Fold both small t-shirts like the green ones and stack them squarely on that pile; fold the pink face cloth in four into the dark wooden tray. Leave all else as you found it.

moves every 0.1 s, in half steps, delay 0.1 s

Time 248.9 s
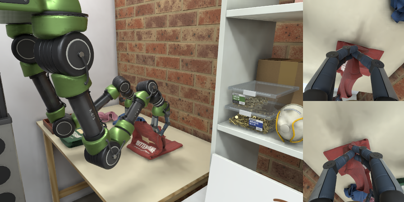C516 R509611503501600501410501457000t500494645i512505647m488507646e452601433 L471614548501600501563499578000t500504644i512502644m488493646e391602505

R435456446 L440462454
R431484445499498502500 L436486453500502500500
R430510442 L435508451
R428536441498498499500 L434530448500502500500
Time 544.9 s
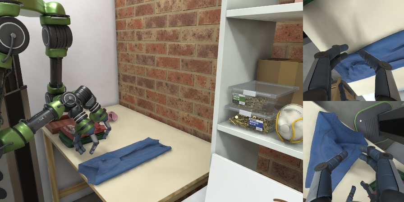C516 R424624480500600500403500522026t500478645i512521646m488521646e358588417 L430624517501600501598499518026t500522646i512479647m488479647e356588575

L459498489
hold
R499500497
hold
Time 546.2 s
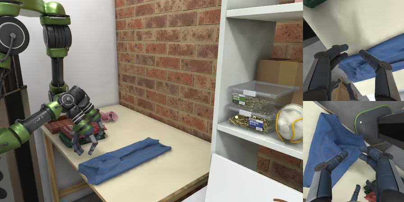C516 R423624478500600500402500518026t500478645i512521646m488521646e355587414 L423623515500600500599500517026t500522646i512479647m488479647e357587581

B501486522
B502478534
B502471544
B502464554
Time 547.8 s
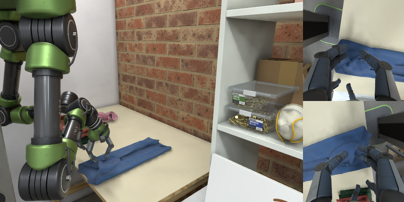C516 R443624466500600500413500450026t500478645i512521646m488521646e430587374 L420623495499600500565500576026t500522646i512479647m488479647e327587505

B501484525
B500491513
hold
hold
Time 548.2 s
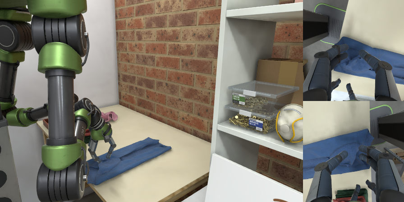C516 R445624466500600500416500445026t500478645i512521646m488521646e440587373 L420623493499600500560500580026t500522646i512479647m488479647e327587495

hold
hold
hold
hold
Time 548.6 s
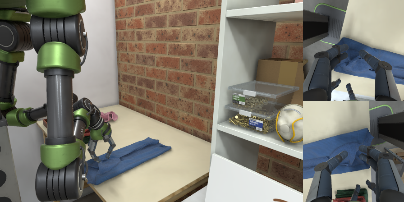C516 R445624466500600500416500445026t500478645i512521646m488521646e440587373 L420624493500600500560500580026t500522646i512479647m488479647e327587495

R499512487500502500500m500501500 L499512491500502500500i500499500m500499500
R494524475500504500500 L495524483500504500500
R491540460500506500500 L492542476500506500500
R491552456502508501500 L491552473500508500500
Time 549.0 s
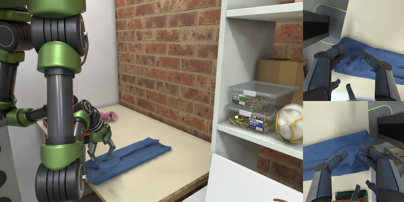C516 R445625464500600500416500446026t500478645i512521646m488521646e441586371 L420625492499600500561500580026t500522646i512479647m488479647e327587496

R489562460 L492562476
R488568468500504500500 L492566480
R491566478 L494564487
R492556486 L495556492
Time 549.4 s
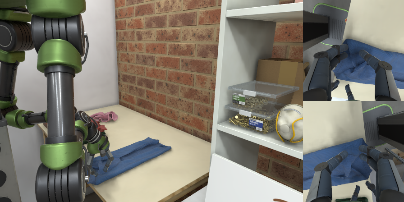C516 R443636458500600500414500449026t500478645i512521646m488522646e444582365 L418636488499600500563500577027t500522646i512478647m488478647e326586499

R495538492 L495538496
hold
hold
hold
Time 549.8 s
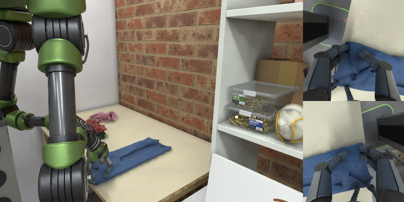C516 R442642456500600500414500449027t500478645i512521646m488522646e446582364 L418642487499600500563500577027t500522646i512478647m488478647e325585500

R500500500
hold
hold
hold
R499500502
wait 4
R500502500 L500502500
L500504500
R500504500 L500506500
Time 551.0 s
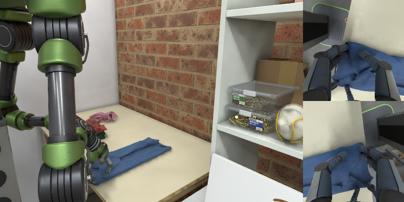C516 R442642456500600500414500449027t500478645i512521646m488522646e446582364 L418642487499600500563500577027t500522646i512478647m488478647e325585500

R500504500 L500506500
L500506500
L500506500t500501500
R498502499t500499500
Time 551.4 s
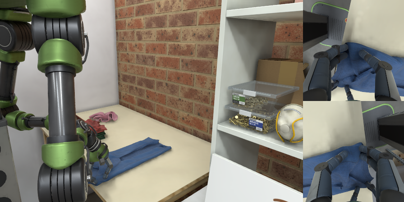C516 R442643456500600500414500449026t500478645i512521646m488522646e446582364 L418643487499600500563500577027t500522646i512478647m488478647e325585500

L498504499t500501500
Lt500502500
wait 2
Rt500499501
R500502500i500501501
L500504500
R500504500
hold
Lt500502501
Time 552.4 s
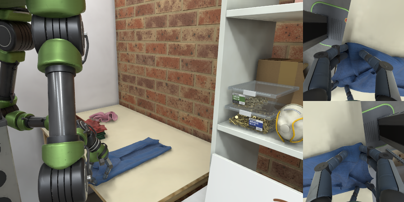C516 R442643456500600500414500449027t500478646i512521647m488522646e446582364 L418643487500600501563500577027t500522645i512478647m488478647e325585500

Ri500501500
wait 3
R502504501t500505500i500495500m500495500 L500506500t500496501i500505500m500505500
L501506503
R504504501t500505500i500494500 L501504503t500496500i500505500m500505500
R504504501500500500500t500505500i500494500m500495500 L501504503t500495500i500505500m500506500
R504504501t500505500i500494500m500495500 L501506503t500495500i500505500m500505500
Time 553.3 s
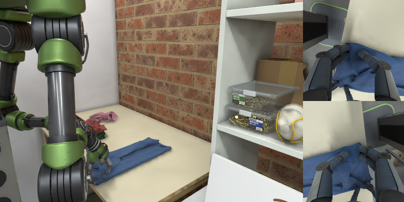C516 R443643457500600500414500449019t500481646i512518647m488518647e446582364 L418643487500600501563499577020t500519646i512483647m488482647e325586500

R504504501t500505500i500494500m500495500 L501506503t500495500i500505500m500506500
R504504501t500505500i500494499m500495500 L501504503t500495500i500506500m500506500
R504504501t500505500i500493499m500495500 L500504504t500495500i500506500m500506500
R504504501t500506500m500495500 L500506504t500495500i500506499m500506499
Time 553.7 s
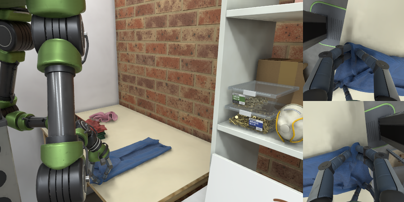C516 R443643457500600500414500449010t500486646i512513647m488513647e445582364 L419643488500600501563500577010t500515645i512487647m488488647e325586499

R504504501t500501500i500494500m500494500 L500506504t500495500i500507499m500506499
R504506500i500494500m500494500 Lt500501500i500507499m500506499
R503506499i500494499m500493499 Lt500501500m500506500
Ri500493499m500492499 Li500507499m500506500
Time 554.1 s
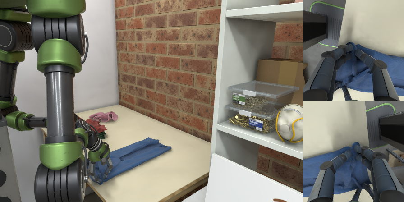C516 R444643457500600500414500449004t500488646i512509648m488510648e444582364 L419643488500600500563500577003t500512646i512491648m488493647e325586499

R502504501i500493499m500492499 L499504502i500507499m500506499
R502504501t500502499i500498499m500497498 Lt500494498i500506497m500506497
Rt500514494i500489495m500488494 L499506502500500500500t500482491i500515492m500515492
Rt500526487i500480489m500480489 L499506502t500471484i500523487m500522487
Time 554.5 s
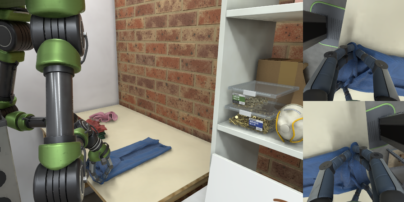C516 R444643457500600500414500449002t500486646i512506648m488506648e444582364 L419643488500600500563500577001t500513646i512494648m488496647e325586498

Rt500532481i500474485m500474485 Lt500469481i500526485m500525485
hold
Rt500528482
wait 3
R510486508 L507486509
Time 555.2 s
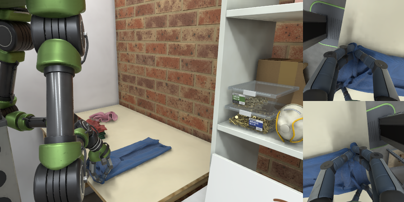C516 R444643457500600500414500449000t500492644i512504647m488503646e444582364 L419643488500600500563500577000t500511644i512495647m488498646e325586498

R519466518 L516466519
R528448529 L528446527
R536434537 L536434535
R544426544499500502500 L547426541499500502500t500472483
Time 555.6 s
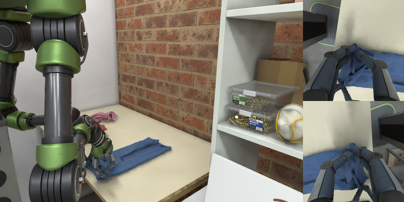C516 R446639460500600500414500449000t500492644i512504647m488503646e441583365 L421639491500600500563500577000t500509644i512496646m488498646e326586496

R554420550 L554420550
R564416558497498503500 L562416557496500505500
R572416565494498504500 L568416563495500507500
R577424569493498508500 L573424567495498509500
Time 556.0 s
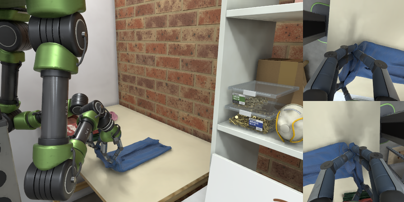C516 R456625469498600499414498449000t500492644i512504647m488503646e433587375 L431625499498600498563502577000t500509644i512497646m488498646e336590490

R579434570493498508500 L573434567495498509500
R576446566493498508500 L569446566495498509500
R570456560493498508500 L565456560495500509500
R561466554493498508500 L558466556495500509500
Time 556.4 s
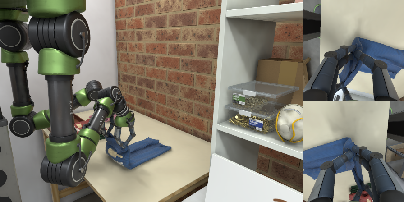C516 R468614480493600495415491448000t500492644i512504647m488503646e433592396 L443614510493600495562508578000t500509644i512497646m488498646e356593488

R553474547493498506500 L549474546495500509500
R536482530496500505500 L533482531
R518490515
hold
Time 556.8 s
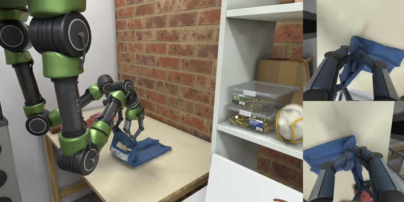C516 R476610487489599491416486448000t500492644i512504647m488503646e438593412 L451611517489599492562514577000t500509644i512497646m488498646e371593491

hold
hold
hold
L500500500
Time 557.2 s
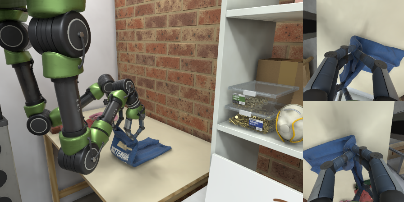C516 R477610487489599491416486448000t500492644i512504647m488503646e438593413 L451610517489599492562513577000t500509644i512497646m488498646e372592491

hold
hold
hold
L498498499498500499500
R500500500
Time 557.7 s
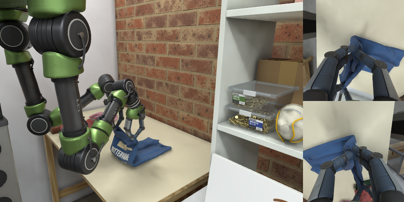C516 R477610488489599491416486448000t500492644i512504647m488503646e438593413 L451610518489599492562513577000t500509644i512497646m488498646e372592491

R511504510 L509502510497498501500
R525508524499498504500 L524508522
R539514538496498505500 L540514536497498503500
R551518547495498507500 L550520544496498505500
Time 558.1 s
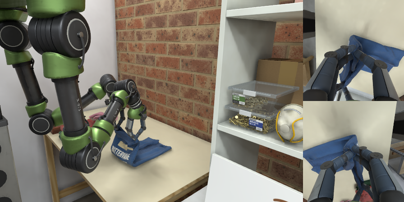C516 R479611490488599491416485448000t500492644i512504647m488503646e439593415 L453611520488599490561515578000t500509644i512497646m488498646e374592492

R559526554493498506500 L560528552493498506500
R564534558495498507500 L565534556493498508500
R567544561493498508500 L568544559492498510500
R571554562493498508500 L567554561492498510500
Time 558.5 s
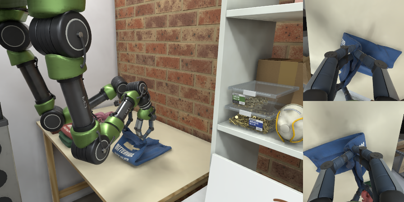C516 R487615498484598488417480448000t500492644i512504647m488503646e445591425 L462615527485598487560520578000t500509644i512497646m488498646e384590496

R569562562492500510500 L565562560492498510500
R566566558494500511500 L561566559493500508500
R559564554495500509500 L557564553495500509500
R553558547495500509500 L550558548495500507500
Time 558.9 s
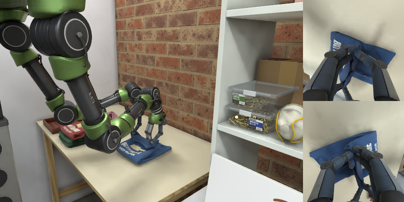C516 R500626509478596482419472449000t500492644i512504647m488503646e453587436 L474626538478596481558528577000t500509644i512497646m488498646e396585502

R545552540495500507500 L545552540495500507500
R537544533496500505500 L538544535496500505500
R526530522497500503500 L525530524497500503500
R512516513 L512516513
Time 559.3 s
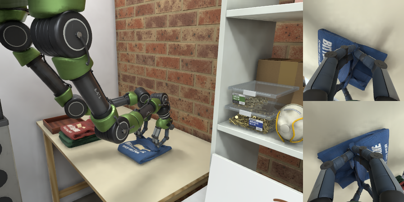C516 R507634515474594479420467450000t500492644i512504647m488503646e460582445 L481634544474594479556533576000t500509644i512497646m488498646e406579508

hold
R500500500
hold
hold
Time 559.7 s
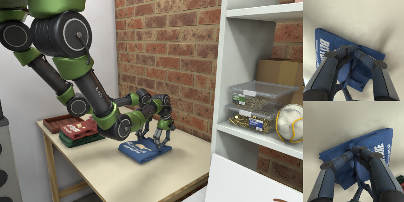C516 R508636517473594479420466450000t500492644i512504647m488503646e462580447 L482636546473594478556534576000t500509644i512497646m488498646e408578509

hold
hold
hold
hold
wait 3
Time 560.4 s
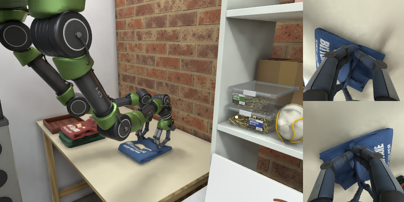C516 R509636517473594479420466450000t500492644i512504647m488503646e462580447 L482636546474594478556533576000t500509644i512497646m488498646e408578509

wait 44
R501502503499500502500 L503502503499500502500
R507506505496500505500 L506506507498500506500
R510510508495500507500 L510508508495500507500
R510510508495500507500 L510510508495500507500
R507506505 L506508507
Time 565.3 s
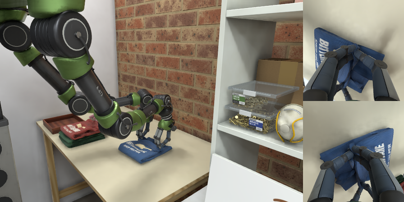C516 R509637517471593477421464450000t500492644i512504647m488503646e463579449 L483637547471593477555536575000t500509644i512497646m488498646e410576511

hold
R500500500
hold
hold
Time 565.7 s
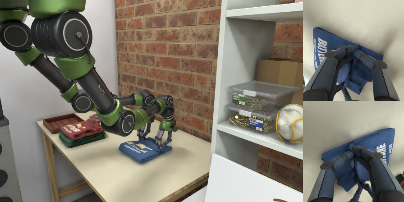C516 R510638518469592476422461451000t500492644i512504647m488503646e465578451 L484638547470592476555538575000t500509644i512497646m488498646e413574512

hold
hold
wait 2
L496498499
hold
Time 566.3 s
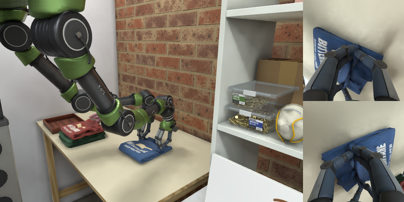C516 R510638518470592476422462451000t500492644i512504647m488503646e465577451 L484638547470592476555538575000t500509644i512497646m488498646e413574512

hold
L498498499
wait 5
R500498500t500525485i500477487m500478487 L500498500t500475485i500521487m500522487
R502498501501500498500t500512493i500491494m500491494 L501498503503500499500t500487493i500508494m500508494
R503498503501500496500t500493500i500510499m500511499 L503498503503500497500t500506500i500489499m500488499
R503498503504500495500t500483502i500519500m500520500 L503498503504500495500t500516502i500480501m500479501
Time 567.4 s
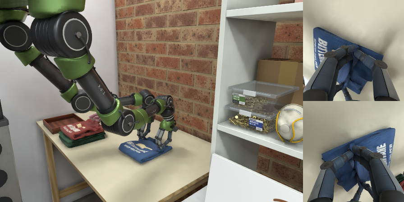C516 R511638519470592476422462451000t500492643i512505647m488504646e465577451 L484638548470592476555537575000t500509643i512496646m488497646e413574512

Rt500481503i500520500m500522501 L503498503504500495500t500519503i500479501m500477501
R501498503504500495500t500485502m500516501 Li500484501m500484501
R501498503t500495500i500506500m500506500 L501498503503500497500t500505500i500494500m500494500
R503498503502500494500 L503498503504500495500
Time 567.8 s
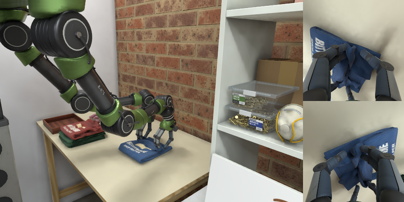C516 R511638519472594478421465450033t500474645i512524646m488525647e465578451 L485638548472593478556534576034t500526646i512476646m488476646e412574512

L503498503t500499500i500501500
R504498501504500495500t500506499i500496499m500495499 L504498501504500495500t500499500
R504498501t500501500i500499500m500499500 L504498501
R504498501503500497500t500504499i500496499m500497499 L504498501503502497500
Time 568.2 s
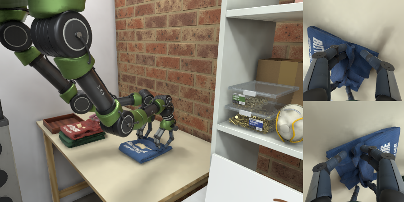C516 R512638520474594479420467450032t500475645i512524646m488524646e464578450 L486638549474594480556532576033t500526645i512476646m488476646e411575511

Rt500498501i500501501m500502501
R500498500 L500498500501500498500
L498498499501500498500
hold
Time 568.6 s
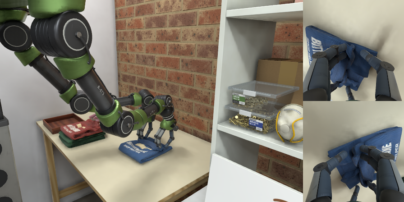C516 R513638520475595480420469449031t500476645i512523647m488524647e464578450 L487638549475595481557530576033t500525645i512476646m488476646e411575511

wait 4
R497498497
hold
hold
hold
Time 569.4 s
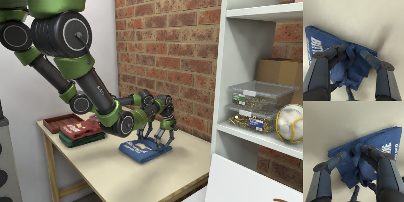C516 R513638520475595480420469449031t500475646i512524647m488524647e464578450 L487638550476595481557530576033t500525645i512476646m488476646e411575511

hold
R498498499
R501498503504500495500 L501498503503500497500
R507500509509500488500 L506500507508500490500
R512502513515500482500 L512502513513500481500
R518502520520500475500 L517504517517500476500
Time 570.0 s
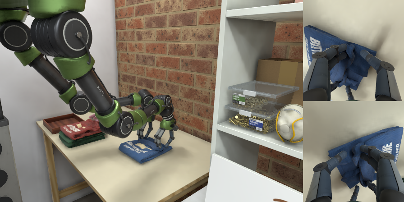C516 R513638521477596482419471449031t500475646i512524647m488524647e463579449 L487638550477596482558528577033t500525645i512476646m488476646e410576511

R523502524524500470500 L522502521521500472500
R528502527525500467500 L528502527524500468500
R530496528525500467500 L530496528527500467500
R528488527524500470500 L529488526524500470500
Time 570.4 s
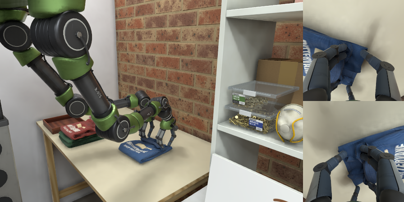C516 R517639525492599493416490447031t500475646i512524647m488524647e460582446 L491639554491599493560511579033t500525645i512476646m488476646e406579508

R522476521519500477500 L521478518517500476500
R513466511 L513464511512500485500
R502458501 L501458503
R492460493 L492460493
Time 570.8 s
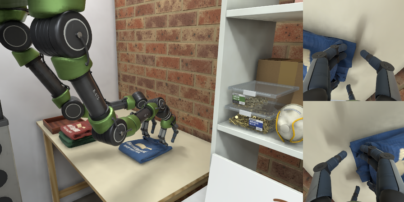C516 R522636529506600505416507447031t500475646i512524647m488524647e458583443 L496636558506600504561493579033t500525645i512476646m488476646e402581507

R484466486 L484466486500500500500
R479472482 L479472482497500501500
R479480482497500501500 L479478482
hold
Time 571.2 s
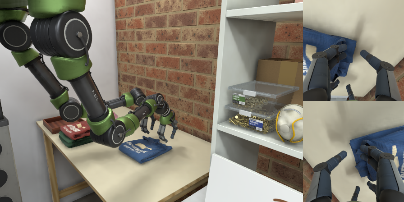C516 R520630527507600505416509447031t500475646i512524647m488524647e456585441 L494630556507600505561492579033t500525645i512476646m488476646e400583505

L494494493499500502500
hold
hold
L498498499
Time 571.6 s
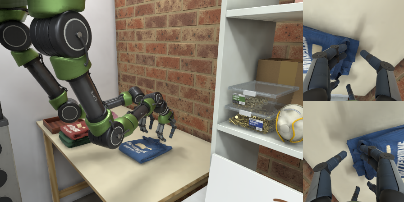C516 R519629526506600504416508447031t500475646i512524647m488524647e456585440 L493629555506600504561493579033t500525645i512476646m488476646e399583505

hold
R497496497502498501500t500497500i500503500m500503500 L497498497501500498500t500503500i500497500m500497500
R486498493506496500500 L490498486500504494500
R471498487513492499500t500497500 L484500473499508487500
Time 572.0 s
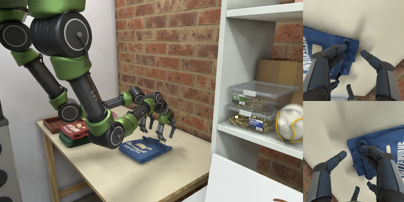C516 R518629526506600505416508446034t500474646i512525647m488525647e456585440 L492629555506600504561493579035t500527645i512475646m488475647e399583505

R458500482520488499500 L479500458499514480500m500499500
R449500481525486496500 L477502451499514474500
R449504483529488496500 L478504449500514472500
R450508486530492494500 L481508453500510470500
